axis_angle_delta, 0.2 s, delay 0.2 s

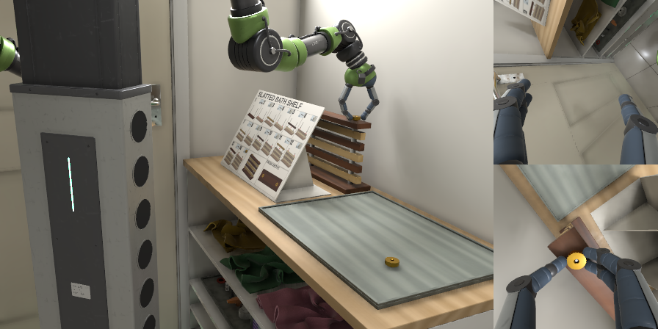R 493 -505 232, -1 2 -100, -20 98 2, 24, tips 0 -22 144, 12 19 146, -12 20 146. L 237 193 118, 75 -13 -64, -63 11 -77, 126, tips 0 75 145, 12 -74 147, -12 -74 147. Base. Camera -929 -583 475, 92 27 -28, 29 -96 2

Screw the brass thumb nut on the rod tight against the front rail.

right position: 0.0 -0.1 0.0; rotation: -0.02 -0.03 1.00 27.8; gripper: 2.5; thumb: 0.0 -0.3 0.1; index: 0.0 0.1 0.1; middle: 0.0 0.1 0.0
left position: 0.0 0.0 0.0; thumb: 0.0 0.0 0.0; index: 0.0 0.0 0.0; middle: 0.0 0.0 0.0
base: 0.0 0.0 0.0
